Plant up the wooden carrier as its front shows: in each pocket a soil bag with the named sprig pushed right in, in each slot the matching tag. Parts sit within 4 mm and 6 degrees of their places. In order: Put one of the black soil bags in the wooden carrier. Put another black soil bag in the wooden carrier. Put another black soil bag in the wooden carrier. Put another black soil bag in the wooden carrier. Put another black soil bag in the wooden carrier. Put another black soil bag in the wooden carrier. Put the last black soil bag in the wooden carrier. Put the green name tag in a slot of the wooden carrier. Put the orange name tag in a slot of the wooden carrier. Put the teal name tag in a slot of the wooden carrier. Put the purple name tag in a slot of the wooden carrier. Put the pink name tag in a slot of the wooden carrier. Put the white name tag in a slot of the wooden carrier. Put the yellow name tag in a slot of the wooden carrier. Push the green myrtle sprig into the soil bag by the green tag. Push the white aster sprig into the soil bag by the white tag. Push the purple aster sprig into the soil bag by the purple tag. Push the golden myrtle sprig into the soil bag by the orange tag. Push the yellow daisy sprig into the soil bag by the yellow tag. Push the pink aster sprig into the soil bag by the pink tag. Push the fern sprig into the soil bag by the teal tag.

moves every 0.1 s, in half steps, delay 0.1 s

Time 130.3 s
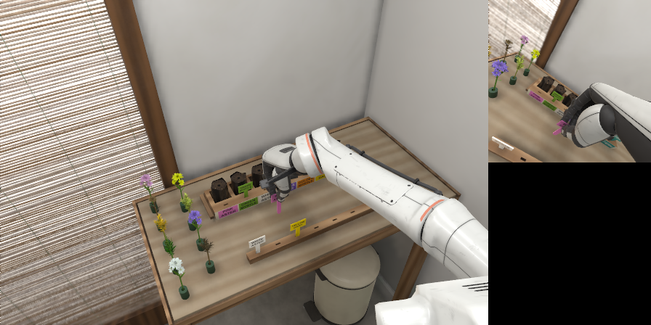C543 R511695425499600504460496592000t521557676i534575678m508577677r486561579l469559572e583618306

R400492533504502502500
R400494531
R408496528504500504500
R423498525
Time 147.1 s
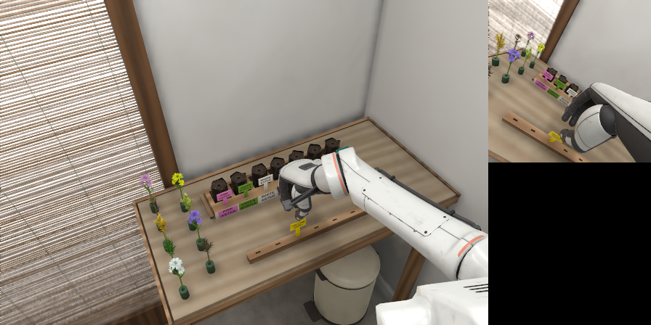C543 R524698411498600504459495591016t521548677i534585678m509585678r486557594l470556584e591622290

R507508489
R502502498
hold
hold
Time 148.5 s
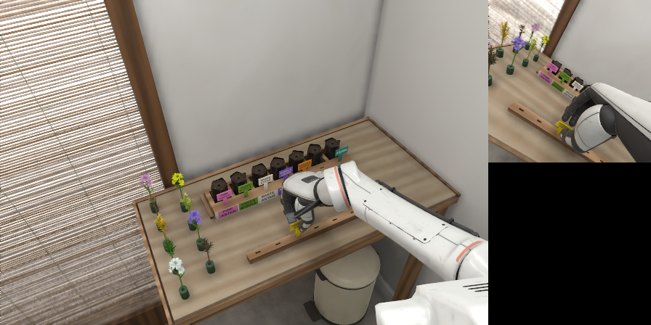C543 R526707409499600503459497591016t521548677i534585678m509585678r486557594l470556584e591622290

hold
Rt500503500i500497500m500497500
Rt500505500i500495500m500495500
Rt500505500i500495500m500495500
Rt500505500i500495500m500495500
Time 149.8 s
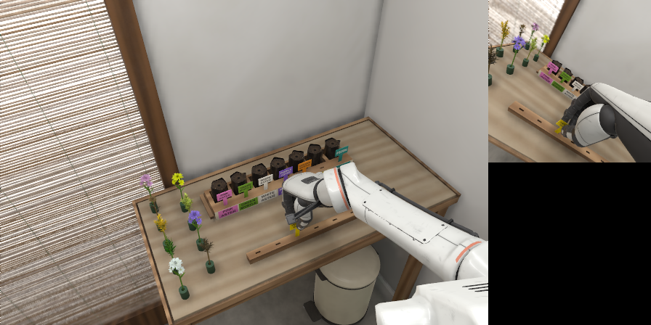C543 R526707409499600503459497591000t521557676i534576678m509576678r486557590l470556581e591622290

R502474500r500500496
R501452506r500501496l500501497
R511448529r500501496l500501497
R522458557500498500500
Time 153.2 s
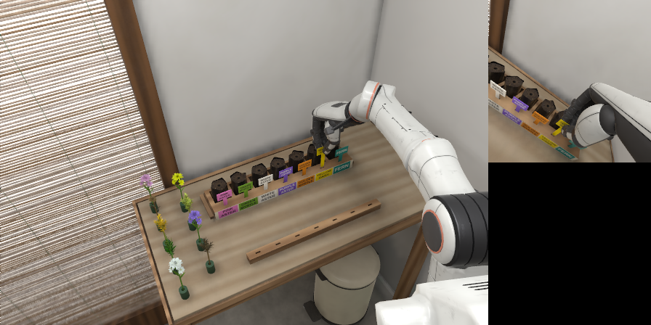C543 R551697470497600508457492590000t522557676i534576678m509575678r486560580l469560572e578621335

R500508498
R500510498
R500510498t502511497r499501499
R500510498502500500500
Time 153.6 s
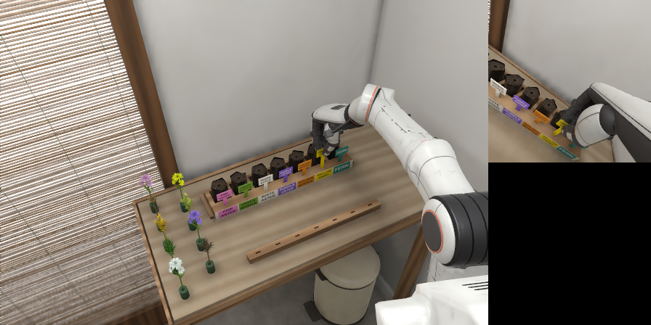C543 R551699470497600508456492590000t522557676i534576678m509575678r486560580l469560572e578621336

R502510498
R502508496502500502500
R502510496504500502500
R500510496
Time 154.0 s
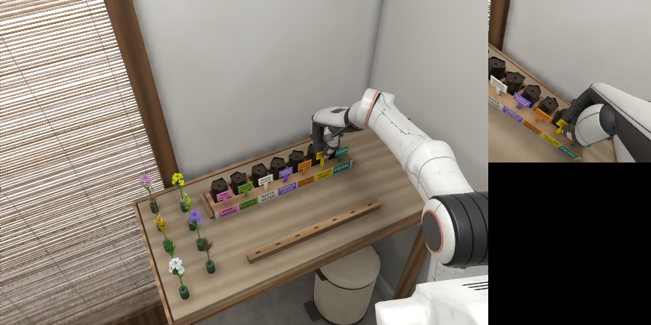C543 R551702470497600509457491590000t522557676i534576678m509576678r485561579l469560572e578621335

R500510496502500500500
R500510496502500500500
R502510496
R502506496502500502500
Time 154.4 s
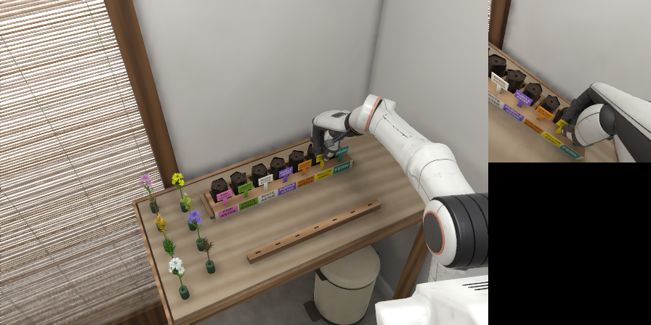C543 R551704470496599511457489589000t522557676i534576678m509576678r485561579l469560572e578621335

R502504498
hold
R500500498
R500498498
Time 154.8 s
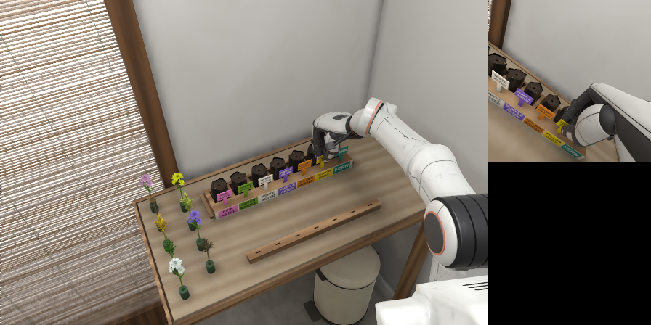C543 R551705470495599512457487589000t522557676i534576678m509576678r485561579l469560572e578621334

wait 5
Rt501506498i499497499m499497499
Rt500501500i500499500m500499500
Rt500499500i500501500m500501500
Rt500499500i500501500m500502500
Rt500498500i500502500
Rt500498500i500503500m500503500
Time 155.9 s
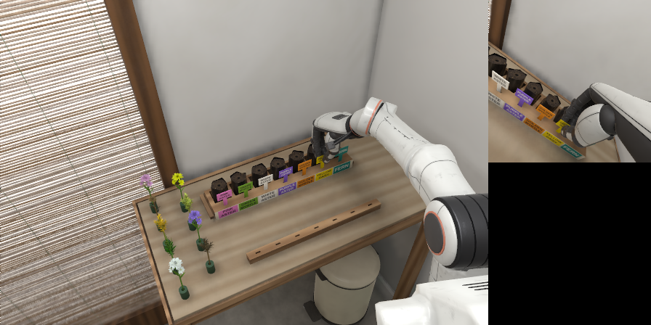C543 R551705470495599512457488589001t522555677i534577678m509577678r485561579l469560572e578621334

Rt500497500i500503500
Ri500503500m500503500r500500504l501497504
Rr500498505l500498504
Rr500497510l501498507
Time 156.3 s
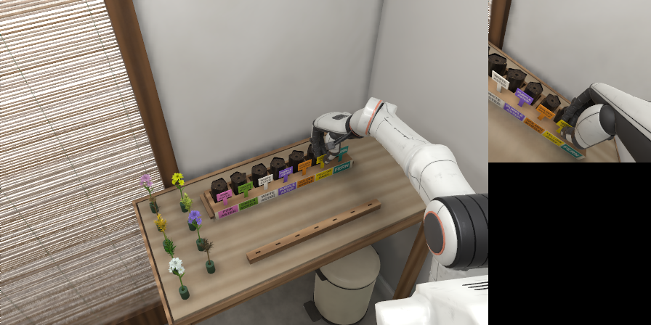C543 R551705470495599512457488589007t521552677i534580678m509580678r485560581l469559573e578621335

R500490498r500499506l501499504
R500470498r500500505
R500454498r500500503l500500502
R500454498i499500500r500500503l500500502
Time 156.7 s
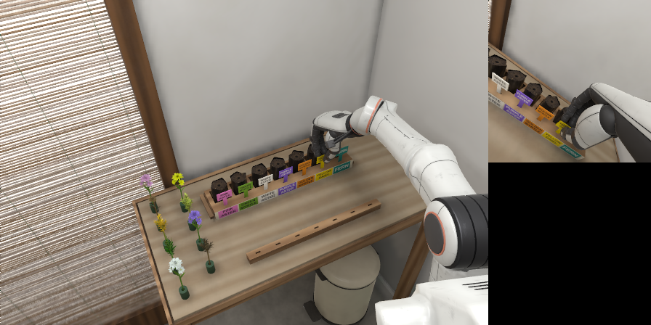C543 R551703470495599512457488589008t522552677i534581678m509581678r486558589l469556580e578621334

R500464498r500500503l501500502
Rr500499502l501500502
R502494500l501500502
hold
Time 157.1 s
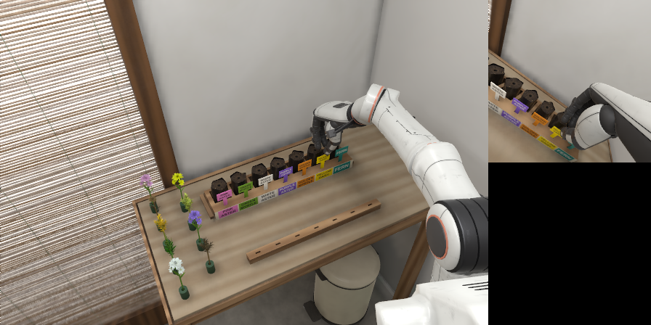C543 R551695470496599512457487589008t522552677i533581678m509581678r486558593l469556582e578620333

Rl501499501
Rt500499500i501502500
Rt499488502i500515503m499492493
Rt499466504i497538505m498479470
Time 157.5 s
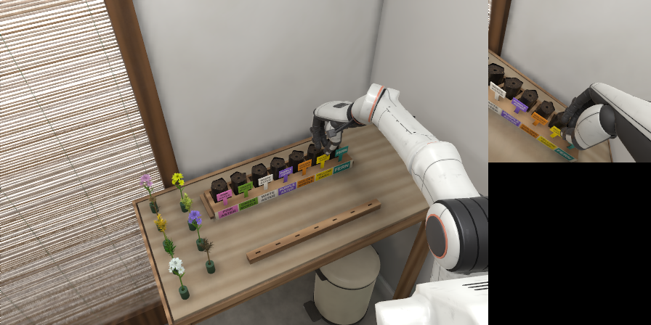C543 R551696470495599512457488589010t521551677i534583678m509581678r486557594l470555584e578621333

Rt500451501i493552500m499478446
Rt501452497i489546494m501493443
Rt501466495i492527494m502501466l500500501
Ri495511496m501502488
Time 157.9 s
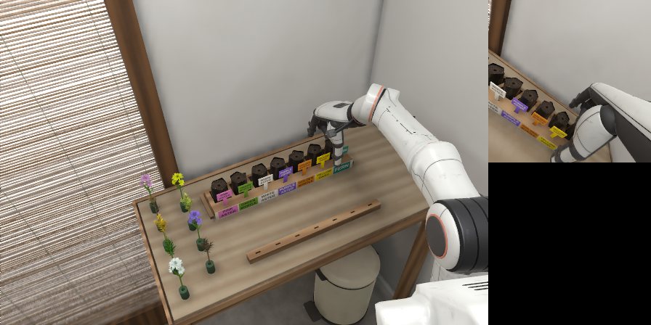C543 R551696470495599512457488589085t521495678i524643678m508560613r486557594l470555584e578621333

Rm500501495
Ri499502499
R500498498
hold
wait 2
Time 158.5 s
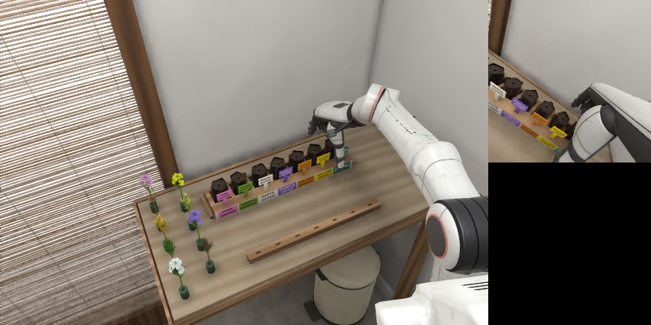C543 R551696470495599512457488589097t522485675i521644678m509561605r486557594l470555585e578621333

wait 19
R487492492t500509501i500496500
R469488486498498502500t500515501i500490500
R452488478496496504500t500515501i500492500
R442494475493494505500t500512500i500494498
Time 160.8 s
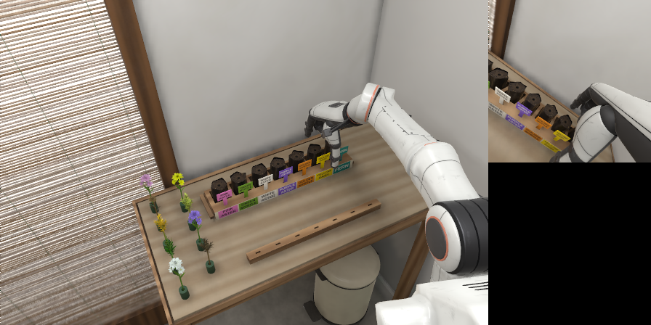C543 R546694468494599510456488589080t522497677i521634679m509561605r486557594l470555585e578620332

R433498472491492507500t500512500i500492499
R429500472491492507500t500512500i500489500
R425500471489492509500t500512500i500487500
R425500469489492511500t500510500i500488500
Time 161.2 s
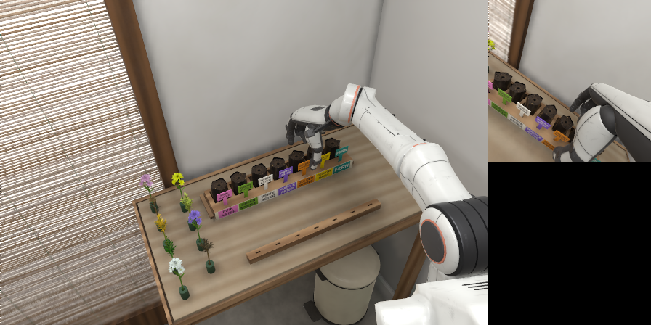C543 R531694462490599504452492587059t522512677i522623678m509561605r486557594l470555585e576620332

R425502469489492511500t500509500i500488500
R425500469489490511500t500509500i500488500
R425500469487490511500t500509500i500488500
R425500471486490513500t500509500i500488500
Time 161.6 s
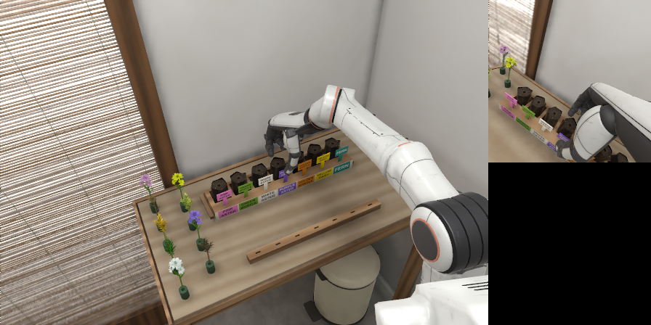C543 R514694455483598494446495584038t522525677i522607678m509561605r486557594l470555585e574621334

R427500472486490513500t500510500i500488500
R427500470486490513500t500510500i500488500
R425502469489492511500t499511500i500488500
R427500472489492511500t500511500i500494500
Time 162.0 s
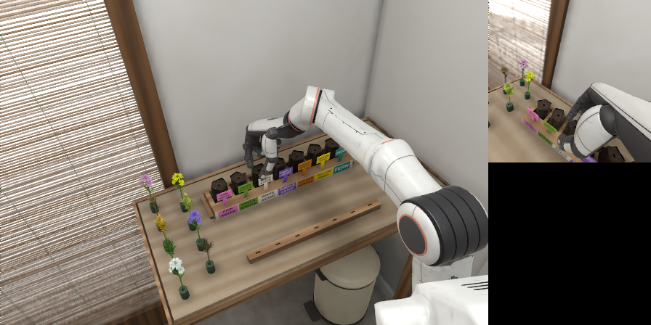C543 R497695449476596483440499580018t522537677i522591678m509561605r486557594l470555585e571622338

R427500470489490511500t500500499
R425500471489490511500t501503499i501493499m500501499r500500498l501500499
R425502469489492511500t500502500i500498500m500501500r501500500l501500500
R425502469489494511500r500500501
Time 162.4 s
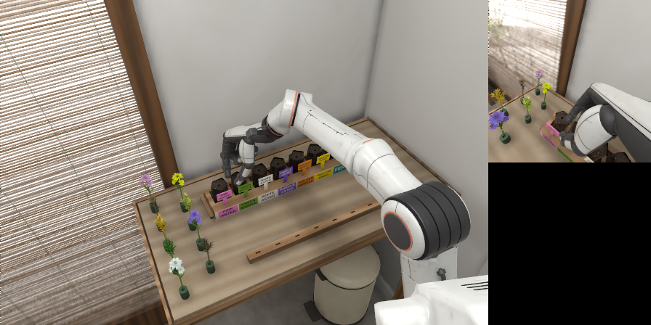C543 R480695442472592473435502576008t522543676i523583678m509562605r486557593l470555584e566625343

R431502472491494509500t499503500m500500501r500500501
R433502472491494509500t500502499i500498499
R443504473493496507500t501506499i501493498m500500497r500501497l500501497
R454506479495496506500t500501500i500501500m500499500r499500500l500500499
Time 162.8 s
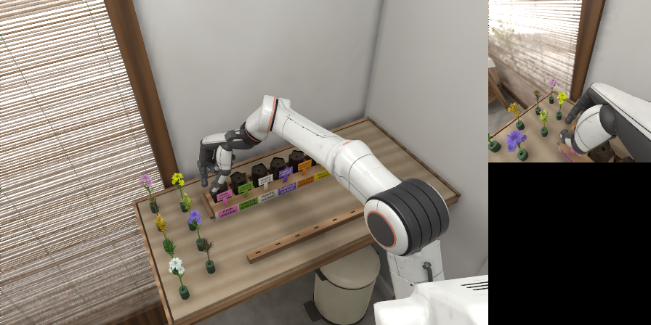C543 R464696436468588465431504572004t521547676i523583678m509562605r486557594l470555585e561627347

R470510482497498506500m500500501r500500501l500500501
R483514486
R493506489
R500500496
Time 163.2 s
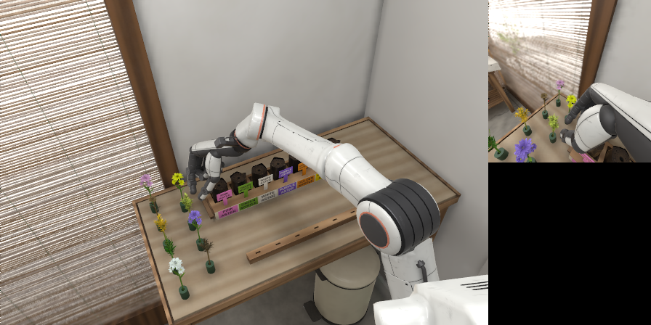C543 R457699432467587463430503571004t522548676i523584678m509562606r486557594l470556585e558628348

hold
hold
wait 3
R504498500
hold
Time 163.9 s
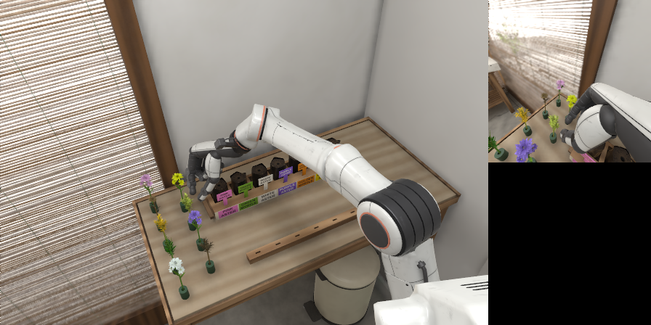C543 R457699432466587463430503572004t521548676i523584678m509562606r486557594l470556585e559628347

hold
hold
R493510487
R485524476
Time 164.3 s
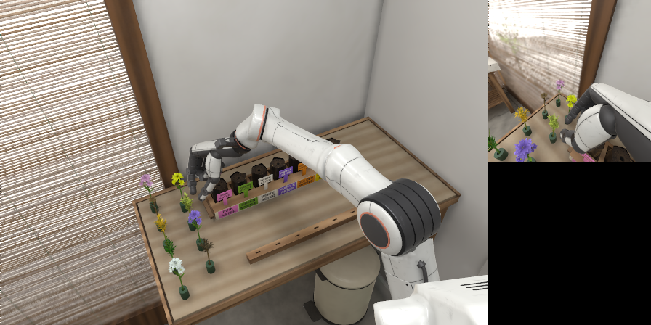C543 R457699432466587463430503572004t521548676i523584678m509562606r486557594l470556585e559628348

R479534469
R479536471
R483530476
R488522483
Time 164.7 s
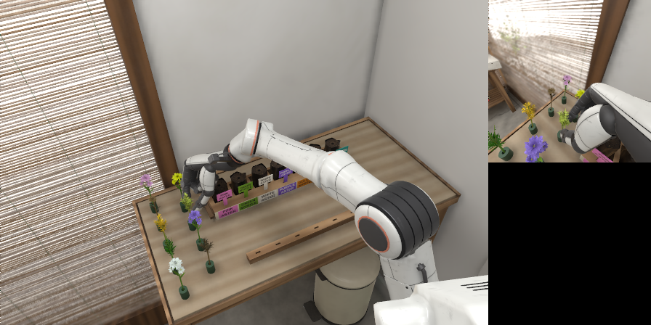C543 R453707426466587463430503571004t521548676i523584678m509562606r486557594l470556585e557628346

R495510491
hold
hold
Rt500501500i500499500
R502498498t500504500i500496500
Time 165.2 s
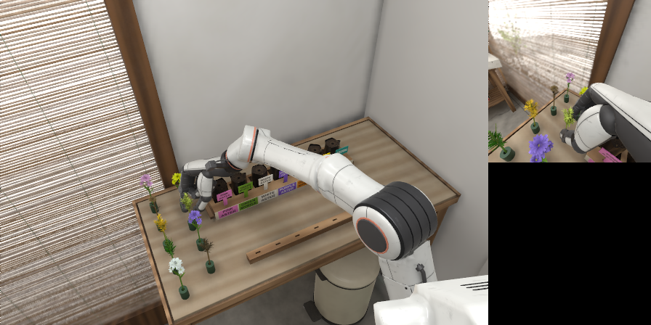C543 R451709425466587463430503572004t521548676i523584678m509562606r486557594l470556585e557628346

hold
Rt500503500i500496500
Rt500503500i501496500
Ri501496500
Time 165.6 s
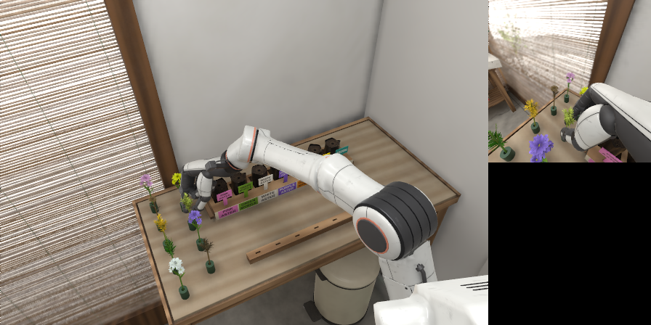C543 R451709425466587463430503572000t522552676i523580678m509562606r486557594l470556585e557628346

Rt499503500i500496500
Rt500503500i500496500
Rt500499500i500499500
Rt501502499i501497498m500500499r500500499l500500499
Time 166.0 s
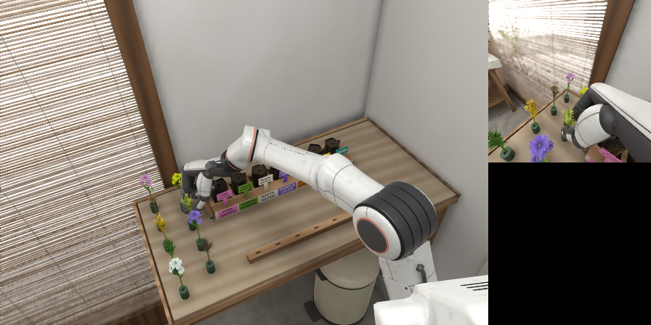C543 R451709425466587463430503572000t521554677i523576679m509562606r486557594l470556585e557628346

Rt500507498i501493497m500499495r500500496l501500496
Rt501509498
Rm500500495r500500496l501501496
Ri501493498m500500495r500500496l501501496
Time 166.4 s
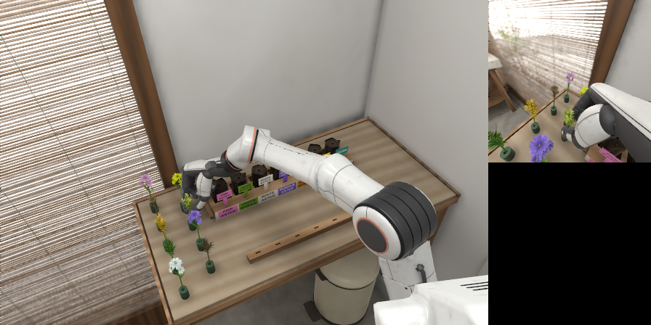C543 R451709425466587463430503572000t522555676i523575678m509561601r486557590l470556581e557628346

Ri501492498r500500496
Rm500500496r500501496l500501497
Rm500500496r499501496l500501497
R502494498m500500496r499501496l500501497
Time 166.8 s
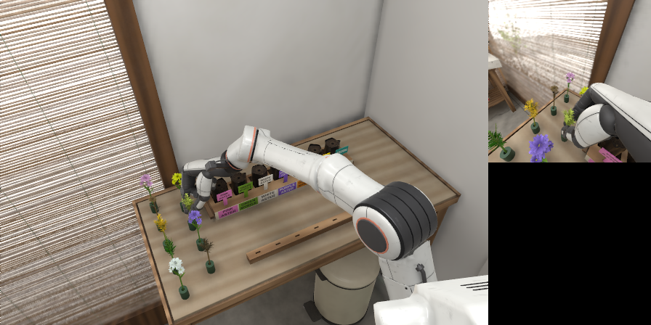C543 R451709425466587463430503572000t522555676i523575678m509562595r486558585l470557577e557628346

R502474500m500500496r500501496l500501497
R504448502
R506422505m500501497r500502498l500501498
R511412509502502498500
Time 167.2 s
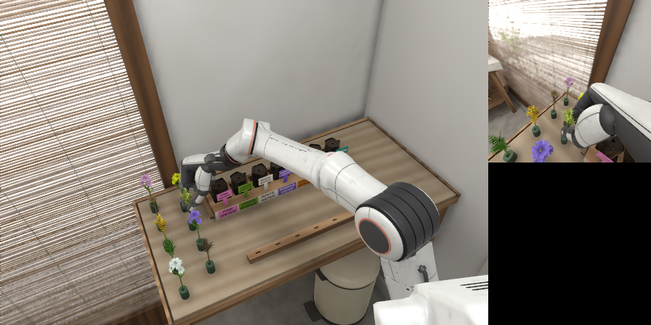C543 R451702425466587463430503572000t522555676i523575678m509562591r486559581l469559573e557627345

R535426528502510496500m500502499r499502499
R563448549505518494500
R578468561505522494500
R581476564507524495500
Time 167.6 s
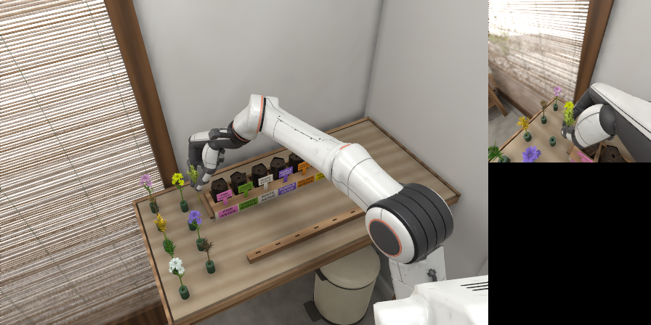C543 R460688433465589469438503578000t522555676i523575678m509564589r486560580l469559572e561626342

R579482565507526493500
R579480563507526493500
R572484557507520493500
R561490549505516494500
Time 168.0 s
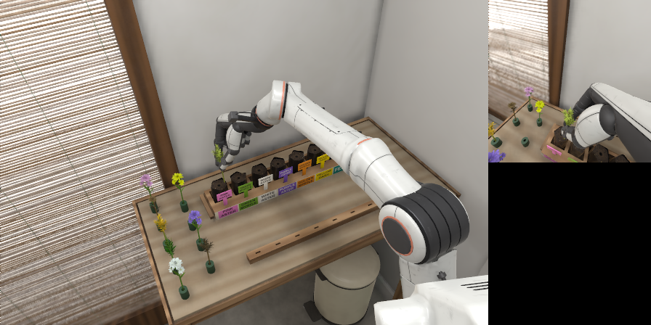C543 R477684448464591479453502588000t522555676i523575678m509564589r486561580l469559572e565624341

R542504535502510496500
R526516519502504498500
R511514507502502498500
hold
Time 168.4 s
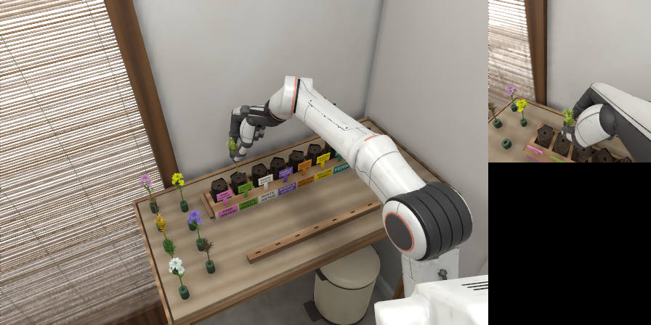C543 R485686455465592483459501591000t522555676i523575678m509564589r486561580l469559572e567624342

hold
hold
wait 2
R502500498
R502506496500500502500
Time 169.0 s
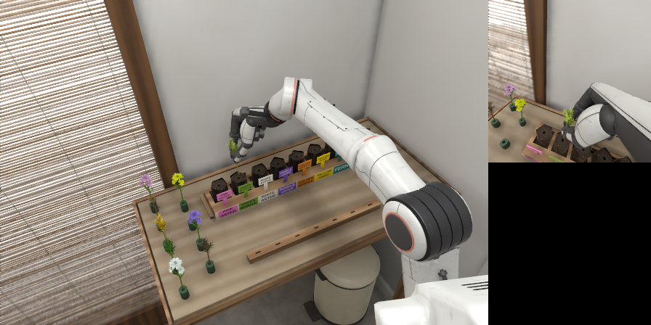C543 R485686455465592483459501591000t522555676i523575678m509564589r486561580l469559572e567624342

R502510496502500504500
R504510496
R502508498
R502508498500500502500
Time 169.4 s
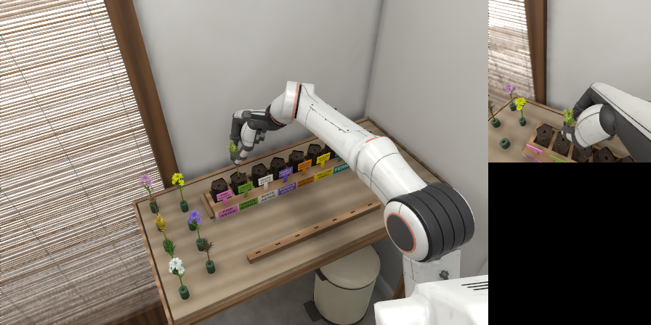C543 R485688454464592484459500591000t522555676i523575678m509564589r486561580l469559572e567624341

R500510498
R502508498
R502508498
R502510498
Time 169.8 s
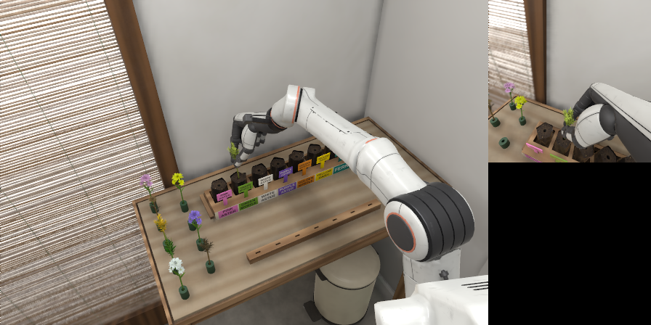C543 R485691455463591484459500591000t522555676i523575678m509564589r486561580l469559572e567624342

R502510498
R502510496
R502508498
R502508498
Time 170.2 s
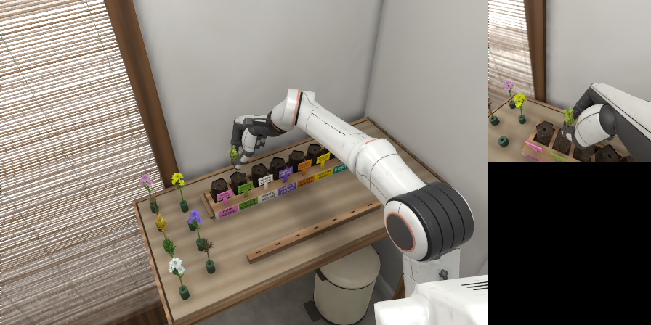C543 R485693454463591484459500591000t522555676i523575678m509564589r486561580l469559572e567624342

R502510498
R502510498
R502510498
R502510498
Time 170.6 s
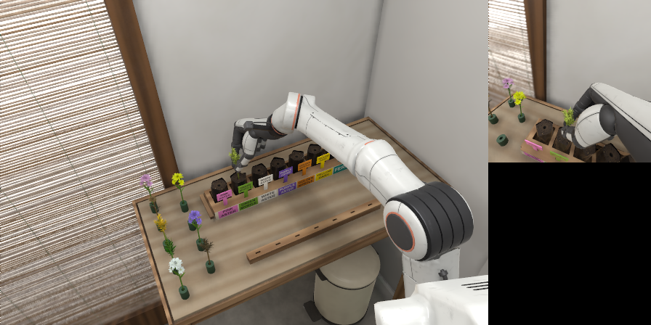C543 R485696454463591484459499591000t522555676i523575678m509564589r486561580l469559572e567624342

R502510498
R502508498
R502506498
hold
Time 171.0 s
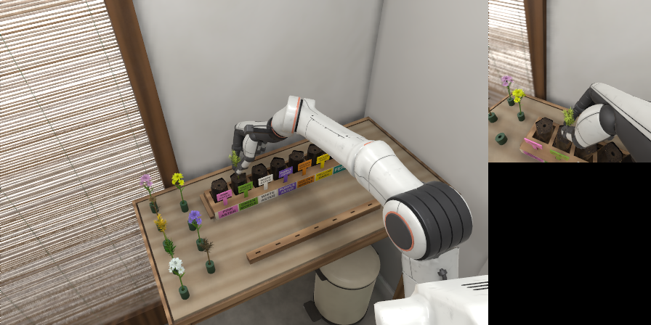C543 R485698455463591484459499591000t522555676i523575678m509564589r486561580l469559572e567624342

R502498498
hold
hold
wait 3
Rt500504499i501496499
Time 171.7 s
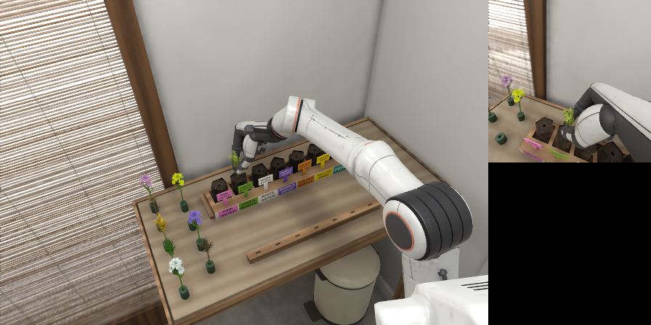C543 R485698454463591484459499591000t522555676i524575678m509564589r486561580l469559572e567624342

Rt500501500i500499500
Rt500499500i500501500
Rt500498500i500501500
Rt500498500i500502500
Rt500497500i499503500
Rt500497500i499504500
Rt500498500i499505500m500498504r500500504l501498504
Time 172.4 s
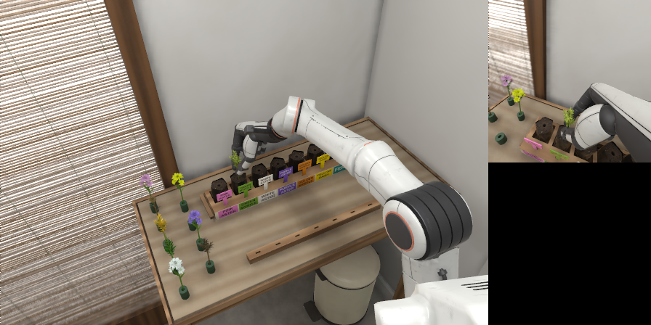C543 R485698454463591484459500591000t521552677i523577678m509564590r486561580l469559572e567624342

Rm500499505r500498505l500498504
Ri500503500m500498510r501495506l501497508
R506488501m500500507r500498507l500499505
R519470506i500501500m500501505r500500506l500500504
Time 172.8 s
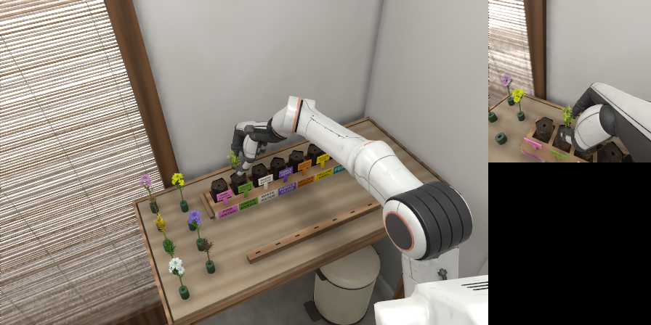C543 R485698454463591484459500591001t521550677i523582678m509562596r486558585l469557577e567624342

R535450510m500500503r500501505l501500502
R549436510500502500500m500500503r500500503l501500502
R561444491500506500500m500500503r500500503l501500502
R571470458500514500500m500500503l500500502
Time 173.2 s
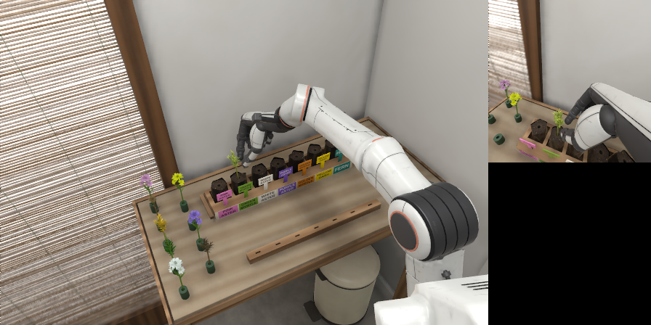C543 R492689456463591484460499591001t521550677i523583678m509562602r486557592l470556582e569624341

R571494428498520500500l500499502
R564502413498524500500
R543506404498526498500t500498500i499502500
R514508397496526496500
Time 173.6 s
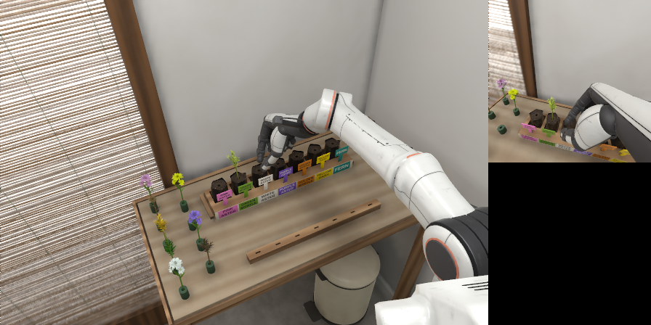C543 R506685444460591490473499596001t521550677i523583678m509562605r486557594l469555585e577619322

R487508398496526496500
R470510408496526498500i500501500
R463510417496524498500
R460508423496524498500
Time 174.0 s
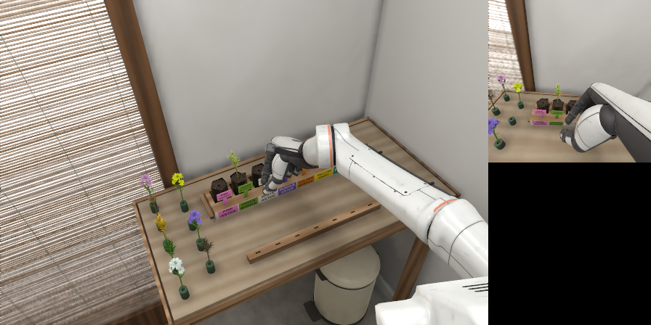C543 R505687424459591497493500600004t521548677i522584678m509562605r486557594l469555585e585619301

R456506427498524498500
R452508426498524498500
R444508423496526498500
R439508419496530500500
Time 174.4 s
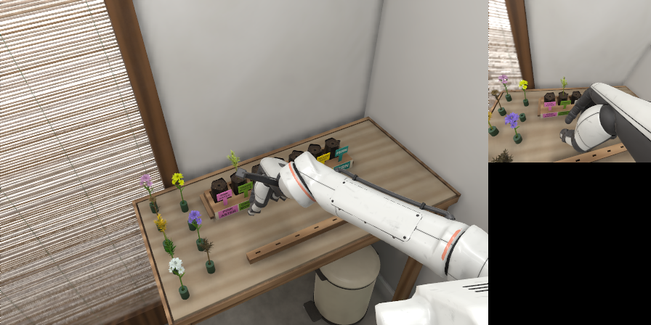C543 R496689408459591504512501599004t521548677i522585678m509562605r486557594l469555585e593620298

R433508416498530500500
R431510414498530500500
R429510415496528500500
R431510416496526500500
